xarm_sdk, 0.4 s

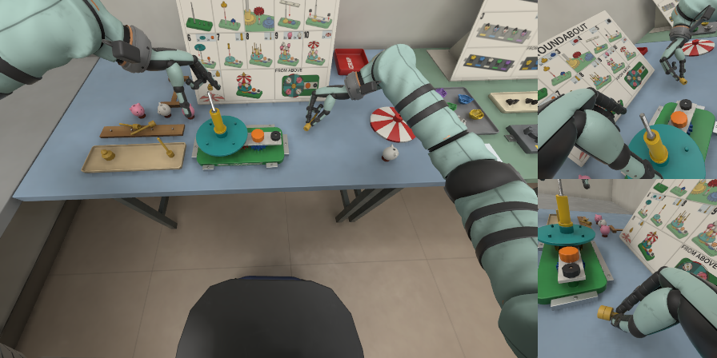R 606 -106 46, -44 38 -81, 66 75 0, 0, tips 13 30 104, 14 44 106, 6 37 57. L 552 147 163, -19 -35 -92, -88 48 0, 59, tips 12 11 103, 13 -86 105, 5 -37 63. Base. Head 1 46. Camera 213 2 440, 47 1 -88, 2 -100 0
right.set_servo_cartesian([605.6, -106.2, 46.4, -180.0, -35.6, 138.6])
right.set_gripper_position(0)
right.move_thumb(12.8, 30.4, 104.1)
right.move_index(14.1, 44.3, 105.6)
right.move_middle(5.6, 36.6, 56.8)
left.set_servo_cartesian([551.9, 146.7, 163.2, 179.8, -23.4, -118.9])
left.set_gripper_position(625)
left.move_thumb(12.4, 10.7, 103.1)
left.move_index(13.2, -85.8, 104.9)
left.move_middle(5.2, -36.6, 62.7)
base.move(0.0, 0.0, 0.0)
head.move(1.0, 46.0)

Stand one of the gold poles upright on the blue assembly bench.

right.set_servo_cartesian([608.1, -109.4, 58.7, -179.9, -18.5, 138.6])
right.move_thumb(14.3, 39.1, 101.1)
right.move_index(15.5, 35.6, 102.5)
right.move_middle(5.6, 37.6, 53.4)
left.set_servo_cartesian([552.1, 146.7, 162.9, 179.8, -23.4, -118.9])
left.set_gripper_position(630)
left.move_thumb(12.3, 10.4, 103.7)
left.move_index(13.2, -89.0, 103.6)
left.move_middle(5.0, -36.3, 63.2)
base.move(-0.1, -0.1, 0.0)
